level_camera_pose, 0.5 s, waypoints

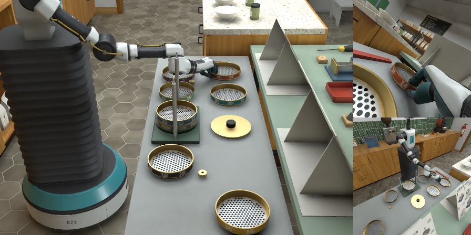R 145 855 1711, 48 83 29, 71 -56 43, 0, tips 14 39 124, 24 53 125, 5 55 125, -10 41 57, -21 40 52. Base. Camera 878, -1 54 84, 100 2 0
R536714678548583529571444543000t500500500i500500500m500500500r500500500l500500500 B500500500

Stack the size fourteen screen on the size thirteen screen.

R535704676549583529571444542000t502519492i498491497m500490495r499501499l500501499
